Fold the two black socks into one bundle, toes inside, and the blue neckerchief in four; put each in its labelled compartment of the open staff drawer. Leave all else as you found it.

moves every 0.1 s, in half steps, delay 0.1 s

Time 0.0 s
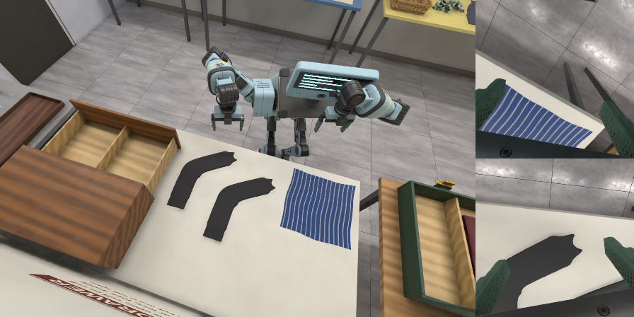C559 R498706410500600500600500503110e481669483 L610696402501600501600499503110e677677415

hold
R500496500 L500496500
R501484503e488496497 L501484503e499482506
R500470504e481486498 L500468504e500466509
R498458504498500499500e484472497 L500456504e498456513
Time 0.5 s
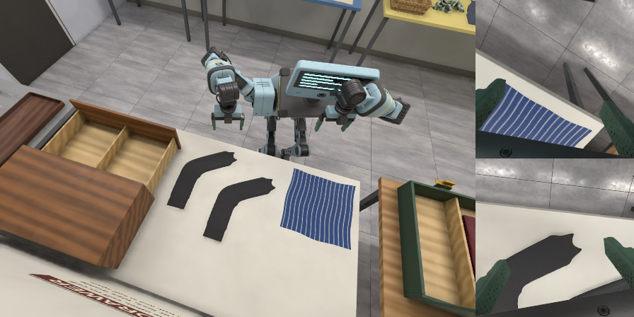C559 R498703410500600500600500503110e481669482 L610693403501600501600499503110e677676415

R499448502e491464496 L499450502498500499500e496454513
R500450500e493462497 L500450500e495454511
R500454500e495458497 L500452500e497456510
R500460500e496458498 L500458500e500458509
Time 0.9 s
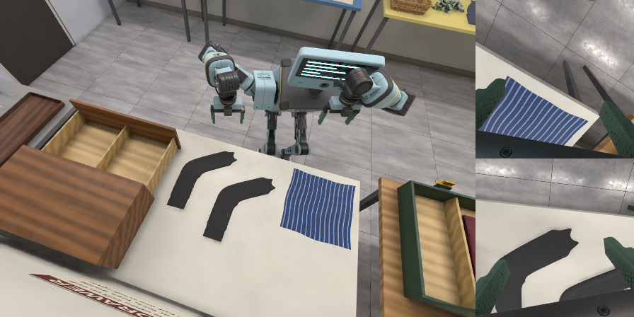C559 R498693411501600499600499503110e478662482 L610682403501600500600499503110e676665418

R501460498e498458499 L500462500e500458509
R501458498e498458499 L499458497e497458510
R500460500e498460499 L499460497e498458508
R500460500e498460499 L500460500e498458508
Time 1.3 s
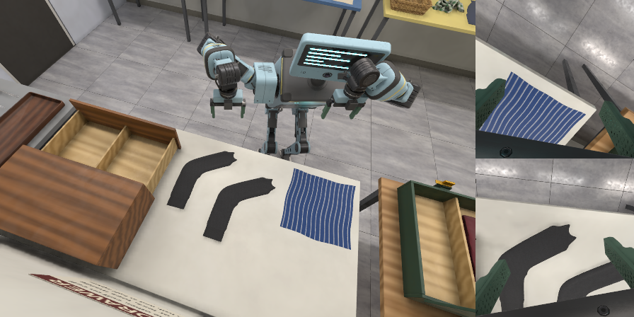C559 R498683411501600499600500503110e478653481 L610673403501600500600499503110e676656420

R499460497e499460497 L500460500e500460509
R499460497e499460497 L499460497e498460508
R501462498e497462496 L499462497e498460508
R501468498e495466496 L499468497502500501500e502462505
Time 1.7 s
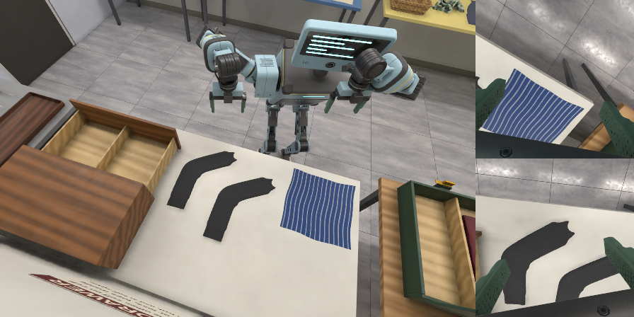C559 R498675411500600499600500503110e477644481 L610665403501600500600499503110e675647422

R501480498e493474497 L501480498e504472502
R499492497502500501500e495488496 L502492496
hold
hold
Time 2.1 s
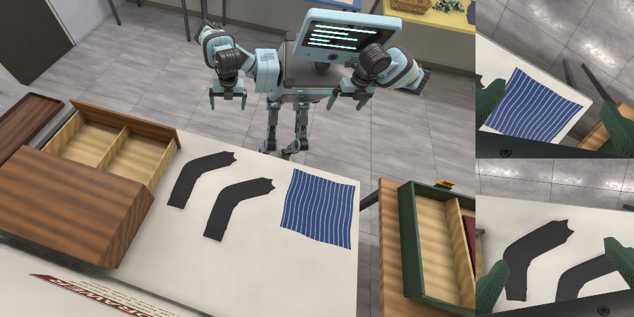C559 R498671410500600500600500503110e476638480 L610661402501600501600499503110e676641423

hold
hold
hold
R500498500500502500500
R495500502498504499500
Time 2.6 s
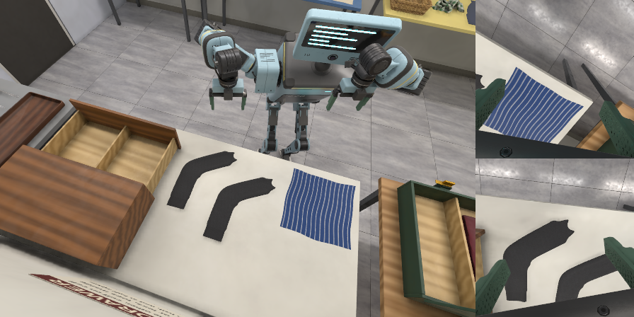C559 R498671410500600500600500503110e476639480 L610661402501600501600499503110e676642423

R489500504497508496500
R486502506498512495500
R481502507496516494500
R477502507495520493500
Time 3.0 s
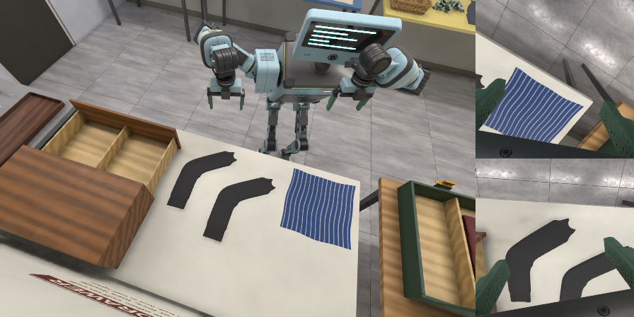C559 R496671411502600499600498497110e475640481 L610661402501600501600499503110e676641423

R473504509495524491500
R471508510496528489500
R469512509495530487500
R468514507496532485500
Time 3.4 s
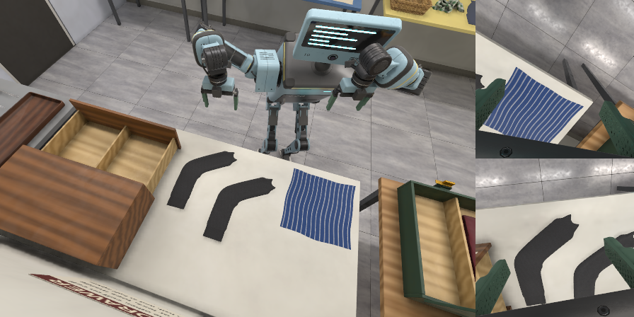C559 R491672413508599494598491480110e471646485 L610661402501600501600499503110e676641423

R468518507497534483500
R471522506498536481500e473556514
R474526503499536479500e473562509
R479528497500536478500e477560502
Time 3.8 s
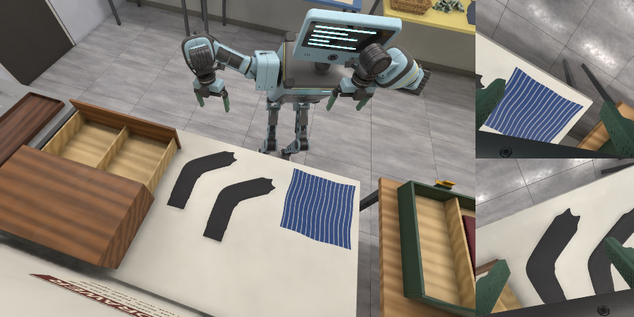C559 R484676414519597488587478457110e465656489 L610661402501600501600499503110e676642423

R484530492502538477500e479564499
R489532486505536476500e481566489
R498534481506534474500e484568483
R508534475508532475500e487568472
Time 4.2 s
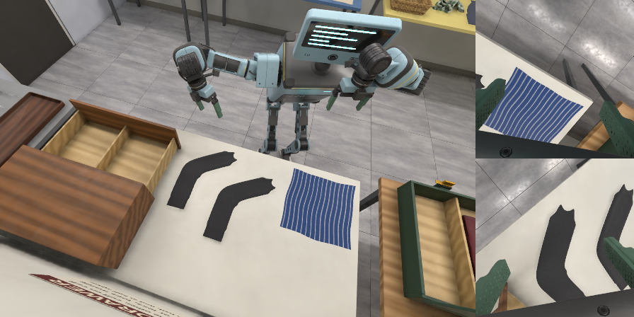C559 R481682412532593482567464435110e461670488 L610661402501600501600499503110e676641423

R516532468509530476500e491566464
R525528461512530475500e494558453
R536522457513528477500e502552445
R548516452514524480500e506548436 Le502500501
